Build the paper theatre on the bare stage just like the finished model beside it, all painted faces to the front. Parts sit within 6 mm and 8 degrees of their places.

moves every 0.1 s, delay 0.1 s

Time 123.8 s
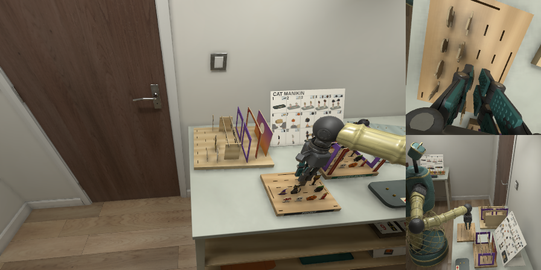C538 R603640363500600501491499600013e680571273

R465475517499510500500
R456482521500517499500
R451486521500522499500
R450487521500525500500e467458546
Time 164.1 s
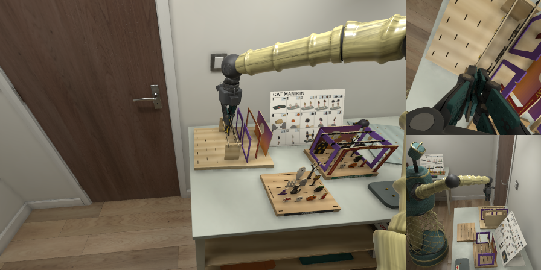C538 R534609410500600501592500540003e617515332

R541501462499464500500e553515470
R542501461499463499500e552517468
R541505461499463499500e549521468
R540510463499464499500e546524468
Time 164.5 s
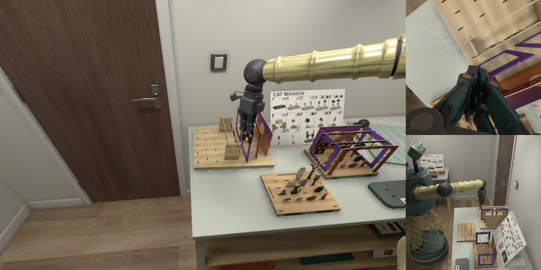C538 R551610394500600501558499581003e640523318

R540518464499465499500e545529467
R538523465499466500500
R535530466499469500500
R532534470499474499500
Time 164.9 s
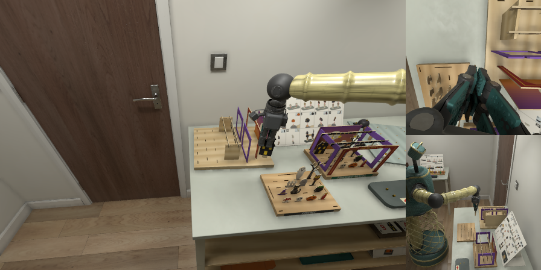C538 R567620379499600501512500599003e658536304

R528538474499481499500
R524538478500487499500e522532479
R514532486500493500500e514525488
R505524494
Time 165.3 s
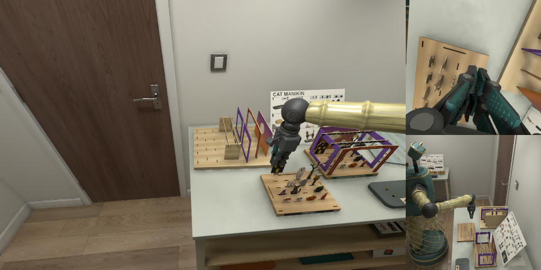C538 R577635370500600500491500600003e667549296

R500514499
R499506499
R499501499
hold
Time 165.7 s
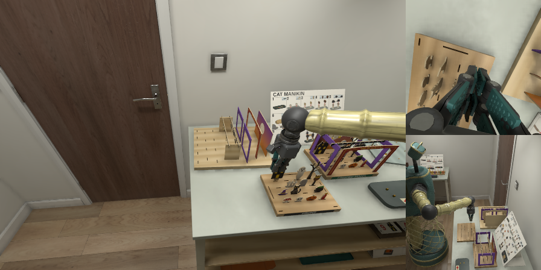C538 R578640369500600500491500600003e667550296

hold
hold
hold
hold
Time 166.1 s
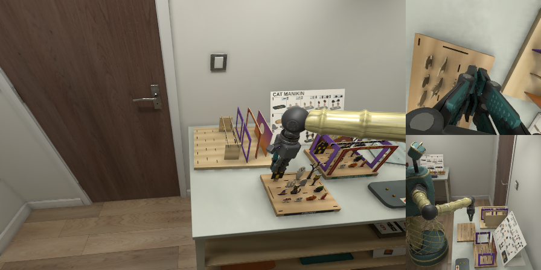C538 R578640369500600500491500600003e667550296

hold
R498499500
hold
hold
hold
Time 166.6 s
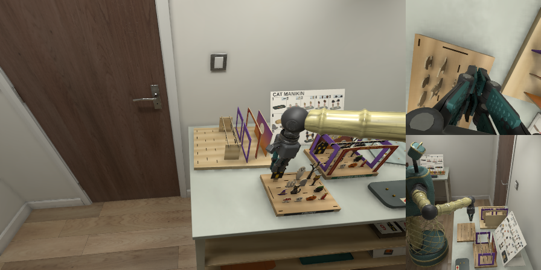C538 R577639369500600500491500600003e667550296

R500500500
R500502500
R501503500
R500504500
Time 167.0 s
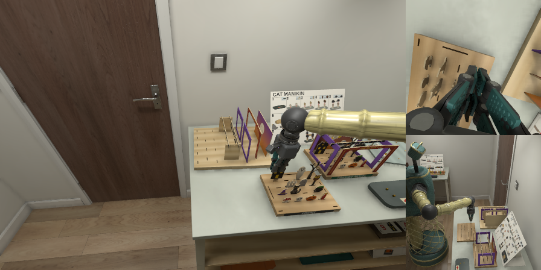C538 R578640369500600500491500600003e667550296

R500505500
R499505500
R499505499
R500505499
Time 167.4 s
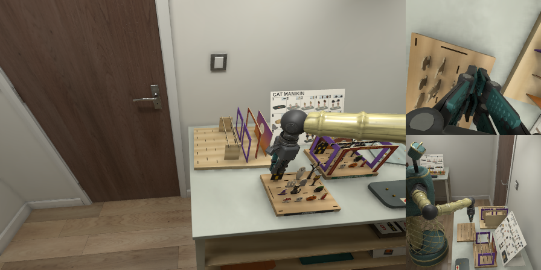C538 R578643369500600500491500600003e667550297

R500505500
R499505500
R499504500
R499502500
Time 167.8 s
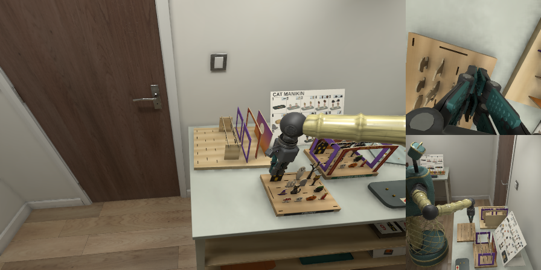C538 R578645369500600500491500600003e667550298

hold
hold
R500501500500500500510
R500501500500500500507
hold
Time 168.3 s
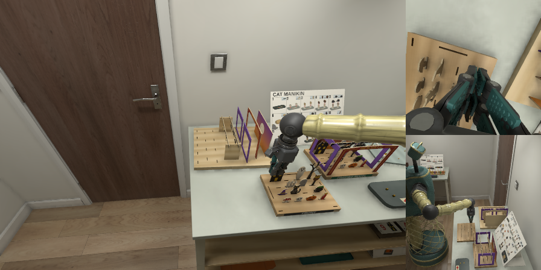C538 R578645370500600500491500600008e667550298

hold
R499495499
R499486499
R499473500
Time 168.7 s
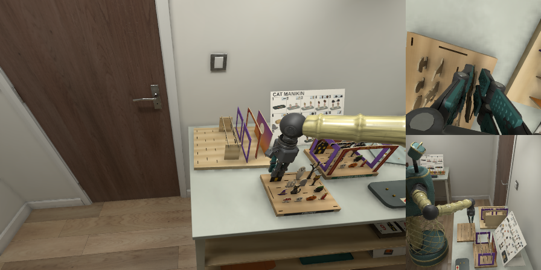C538 R578644369500600500491500600013e667550297

R499461500e503494491
R499455501e502493492
R498456503e499489496
R495461514500504499500e492483506
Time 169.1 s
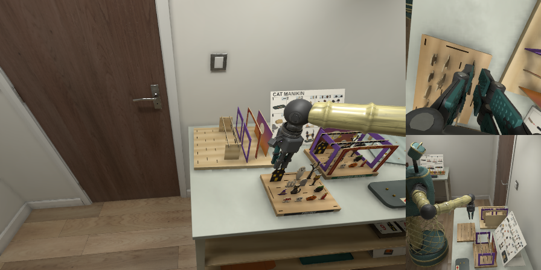C538 R578627370499600501491499600013e668547294

R491468528500510499500e482475518
R487473540499517500500e474469527
R485478545499524500500e470470531
R484484548500529500500e467473533
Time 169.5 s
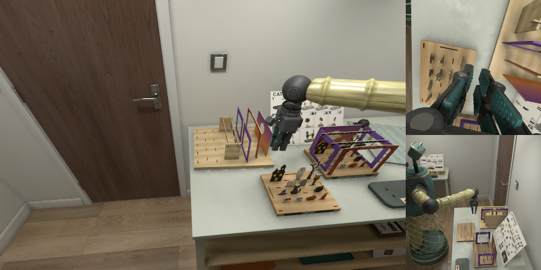C538 R574614383500600499510501600013e658535304

R484491550501531500500e465477533
R484495551501532500511e464482534
R484496552501533500500e462485534
R484496552501533499500e461487533
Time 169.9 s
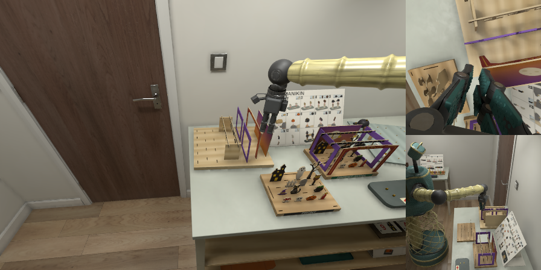C538 R567610404500600499553501585022e642526318

R484496551501533499500e460490532
R484496552502533500500e459492531
R484496551502532500500e458495530
R485496550501531500500e457499530
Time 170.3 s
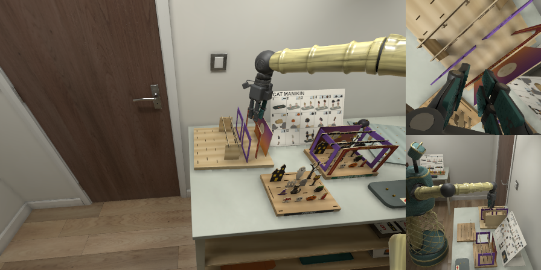C538 R561608427500600499587501550024e623523332

R484497551501531500500e455502530
R485504548501527500500e457508529
R488516541501518499500e463515527
R493523528501510499500e476518520
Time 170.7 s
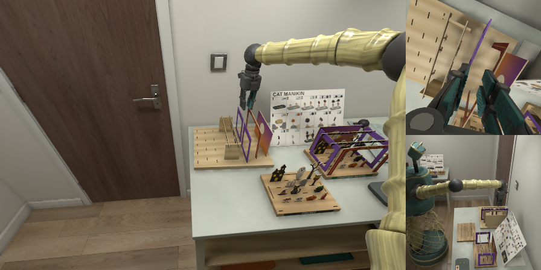C538 R554609448499600499599501511024e605526345

R497523514
R500516503502501500500
R501507499
hold
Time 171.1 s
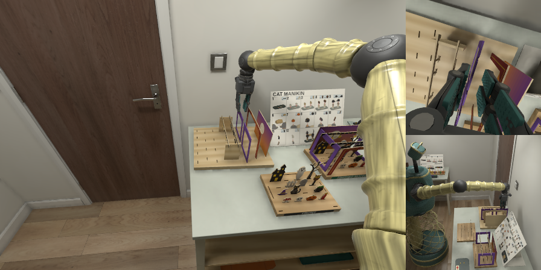C538 R552617453500600500600500505024e602530348

hold
hold
hold
R501500499
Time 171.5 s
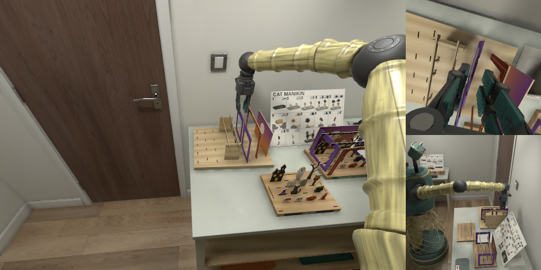C538 R553617453500600500600500505024e602530348

hold
hold
hold
R500506499
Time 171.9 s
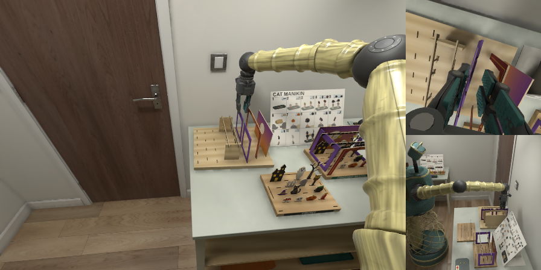C538 R553617453500600500600500505024e602530348

R500513498
R500522499
R500524500
R499521499
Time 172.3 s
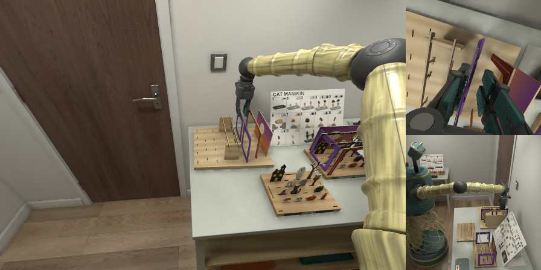C538 R553626453500600500600500505024e602533349

R499513499
R499506499
R500501500500500500476
Re503504500
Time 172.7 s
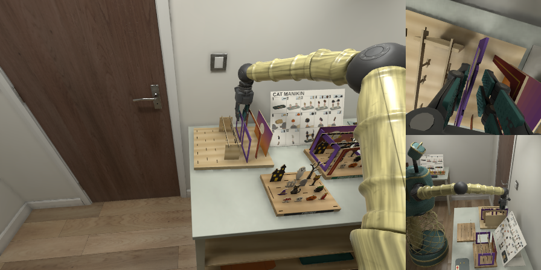C538 R553629453500600500600500505018e602534350

hold
hold
R499498499
R499491499
